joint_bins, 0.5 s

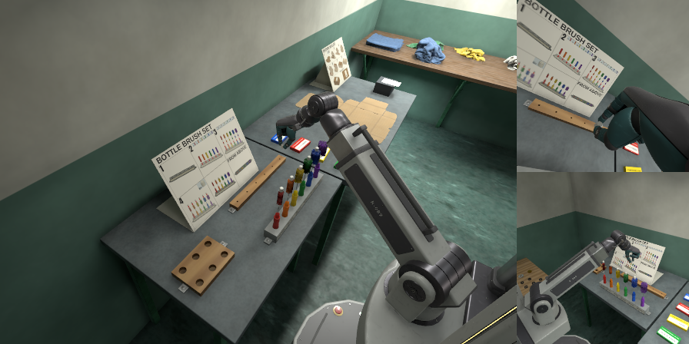R joints 20 117 48 5 -80 -6, 603 -171 262, 0 0 -100, 98 -22 0, 0, tips 16 39 122, 16 61 122, 7 33 70, -8 29 64, -17 31 57. Torso joints 503. Base. Camera 225 592 874, 39 -64 -66, -82 -57 6

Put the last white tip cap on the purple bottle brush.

180 130 127 155 120 88 2 128 128 128 128 128 128 128 128 128 128 128 128 128 128 128 128 128 128 128
